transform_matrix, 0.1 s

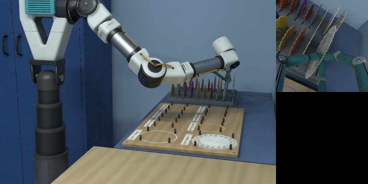R 416 -752 932, 80 -1 -61, -1 -100 0, 0, tips 0 -7 199, 4 4 199, -5 4 199. Base. Camera -1578 -878 1300, 94 27 -22, 28 -96 0
matrix: 0.606 -0.009 0.795 0.416 -0.006 -1.000 -0.007 -0.752 0.795 -0.001 -0.606 0.932; gripper: 0.000; thumb: 0.000 -0.007 0.199; index: 0.004 0.004 0.199; middle: -0.005 0.004 0.199
base: 0.000 0.000 0.000

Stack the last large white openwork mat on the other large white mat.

matrix: 0.606 -0.009 0.795 0.405 -0.006 -1.000 -0.006 -0.751 0.796 -0.001 -0.606 0.957; gripper: 0.002; thumb: 0.000 0.004 0.195; index: -0.007 -0.004 0.194; middle: 0.008 -0.004 0.193
